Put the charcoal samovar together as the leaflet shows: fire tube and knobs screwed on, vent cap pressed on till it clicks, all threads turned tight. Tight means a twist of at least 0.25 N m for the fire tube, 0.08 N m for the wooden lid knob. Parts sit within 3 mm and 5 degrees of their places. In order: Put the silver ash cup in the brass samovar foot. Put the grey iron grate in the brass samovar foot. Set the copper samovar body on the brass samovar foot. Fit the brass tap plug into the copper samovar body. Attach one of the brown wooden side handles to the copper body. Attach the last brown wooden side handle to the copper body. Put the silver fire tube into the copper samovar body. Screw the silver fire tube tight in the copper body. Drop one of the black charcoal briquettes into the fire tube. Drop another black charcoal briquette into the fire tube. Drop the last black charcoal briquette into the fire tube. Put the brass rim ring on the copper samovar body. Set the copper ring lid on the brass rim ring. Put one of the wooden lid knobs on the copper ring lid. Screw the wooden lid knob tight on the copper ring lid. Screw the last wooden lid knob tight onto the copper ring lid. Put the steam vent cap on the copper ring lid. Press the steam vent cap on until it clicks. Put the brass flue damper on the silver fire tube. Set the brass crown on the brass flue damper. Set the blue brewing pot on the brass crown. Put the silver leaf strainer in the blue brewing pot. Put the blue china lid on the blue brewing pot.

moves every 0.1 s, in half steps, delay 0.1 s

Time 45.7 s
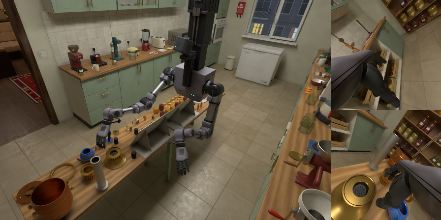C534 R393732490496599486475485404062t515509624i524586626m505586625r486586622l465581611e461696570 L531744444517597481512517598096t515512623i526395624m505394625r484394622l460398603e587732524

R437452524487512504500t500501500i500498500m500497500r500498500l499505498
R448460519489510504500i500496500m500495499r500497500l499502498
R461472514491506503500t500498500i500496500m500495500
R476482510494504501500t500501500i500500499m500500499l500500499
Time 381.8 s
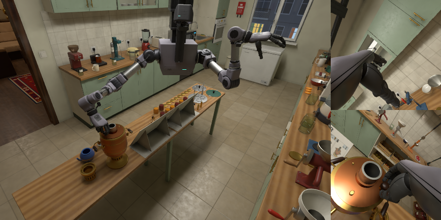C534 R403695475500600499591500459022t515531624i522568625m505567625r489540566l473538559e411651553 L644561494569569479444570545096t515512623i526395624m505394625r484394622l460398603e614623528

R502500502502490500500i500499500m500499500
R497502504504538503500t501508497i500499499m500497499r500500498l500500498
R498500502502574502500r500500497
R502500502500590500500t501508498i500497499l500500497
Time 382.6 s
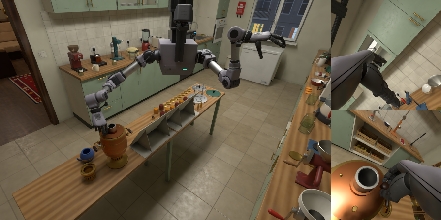C534 R403695475499600501540501408019t515533624i522567625m505567625r489540561l473538556e400652578 L644561494569569479444569545096t515512623i526395624m505394625r484394622l460398603e614623528

R502500498498586500500t502512496m500493498l500500498
R503500496498552502500i500494498r500501497l500501498
R500498498498520502500t502513496r500501497l500501498
hold
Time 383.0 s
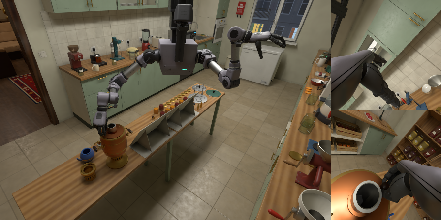C534 R404695475500600500491500400018t515533624i522566625m505566625r488541558l473538553e404659580 L644561494569569479444570545096t515512623i526395624m505394625r484394622l460398603e614623528

Rr500501498l500501498
hold
hold
R498500498
hold
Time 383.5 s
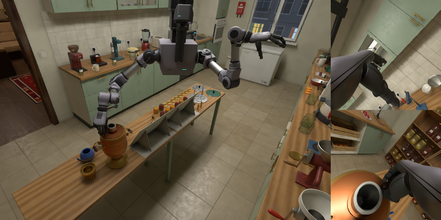C534 R404695475500600500490500400018t515533624i522566625m505566625r488542556l472540551e404659580 L644561494569569479444570545096t515512623i526395624m505394625r484394622l460398603e614623528

R498498498
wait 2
R498498498500498500500t500507498i500497499m500497499
R498498498500490500500t499500500i500500501m500499500
R498498498500460500500t500499500i500501500m500501500
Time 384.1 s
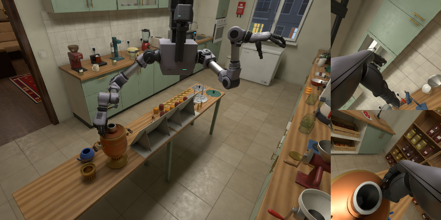C534 R404695475500600500493500400020t515531624i522566625m505566625r488542556l472540551e403658580 L644561494569569479444570545096t515512623i526395624m505394625r484394622l460398603e614623528

R498500500500426500500i500501500
R496500501500410500500t500500499i500501500m500502500
R498498500500410498500t500499500i500502500m500502500
R498498500500408498500t500498500i500502500m500502500
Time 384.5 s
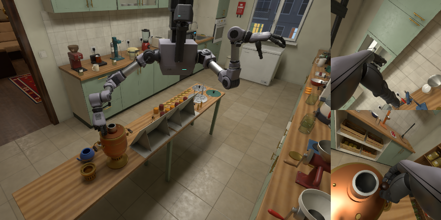C534 R403696475499600501551501414023t515530624i522568625m505568625r488542556l472540551e400652574 L644561494569569479444570545096t515512623i526395624m505394625r484394622l460398603e614623528

R498498500500406498500t500499501i500501500m500498500r500498510l501498508
R500500498500404500500t500503500m500495500
R502500498500412500500t500504500
R506498501500444498500t500502500i500498500m500500499
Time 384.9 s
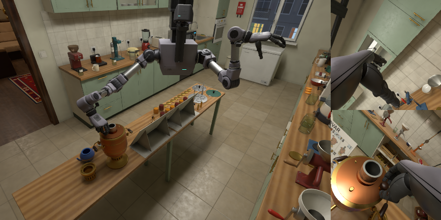C534 R402695474499600499591500458022t515530624i522570625m505566625r489540565l473537558e407652559 L644561494569569479444570545096t515512623i526395624m505394625r484394622l460398603e614623528

R504498501502486498500t500507498i500495499m500498499r500500499l500500499
R500502502502536500500t501513496i499493499m500495498r500500497l500500497
R500502502502574500500t501511497
R501500504502590500500t501508498i500495499m500497499r500500497l500500498
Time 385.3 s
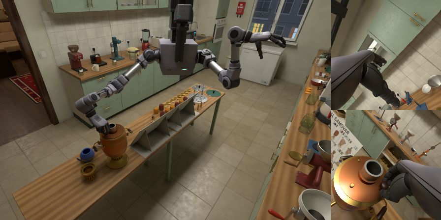C534 R403695474499600500589500455019t515533624i522568625m505565625r489540564l473537557e410651554 L644561493569569479444570545096t515512623i526395624m505394625r484394622l460398603e614623528

R504500503500592500500t502509497m500496498r500500497l500500498
R504502501498594500500t502510496i500494498l500500498
R504500499496592499500t502512496m500496498r500500497l500500498
R504500499496592499500i499493499m500495499r500501497l500501498
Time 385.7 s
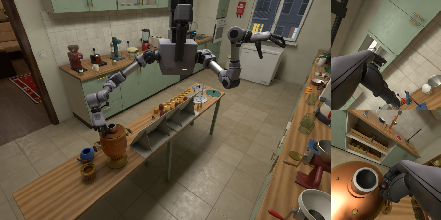C534 R403695475499600501532501405018t515532623i522567625m505564624r489540560l473537554e400652578 L644561494569569479444569545096t515512623i526395624m505394625r484394622l460398603e614623528

R504500499498586500500t502509498i500495499m500497499r500500498
R504498499498552500500t501503500i500498500m500499500r500500501l500500501
R502500498498512500500t501500500i500501500m500500499
R498500500500464500500t500500499m500501500r500500502
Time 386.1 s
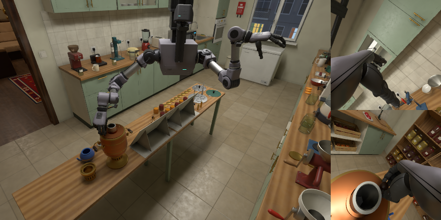C534 R404695474500600500493500400020t514531624i522567625m505565624r489540559l473538554e403658580 L644561494569569479444570545096t515512623i526395624m505394625r484394622l460398603e614623528

R498500500502426500500t500500499i500502500m500501500
R498500500500410500500t500499500m500502500
R498500500500406500500t500498500i500501499
R498498502500406500500
